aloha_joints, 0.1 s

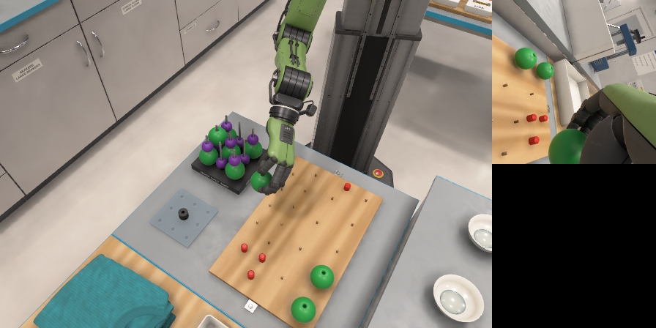R joints 2 15 109 -56 -23, 545 -281 139, 34 -47 -81, 91 37 18, 44, tips 15 17 124, 24 77 126, 6 76 125, -10 43 56. Torso joints 809. Base. Camera 1052 -234 843, -61 -10 -79, -16 99 0
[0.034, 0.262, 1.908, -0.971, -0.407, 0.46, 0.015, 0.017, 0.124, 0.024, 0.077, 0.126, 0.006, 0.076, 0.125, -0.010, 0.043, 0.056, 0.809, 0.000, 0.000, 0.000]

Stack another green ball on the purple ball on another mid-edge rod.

[-0.110, 0.392, 2.063, -0.988, -0.262, 0.31, 0.016, 0.035, 0.121, 0.023, 0.068, 0.124, 0.006, 0.067, 0.123, -0.010, 0.042, 0.056, 0.809, 0.000, 0.000, 0.000]
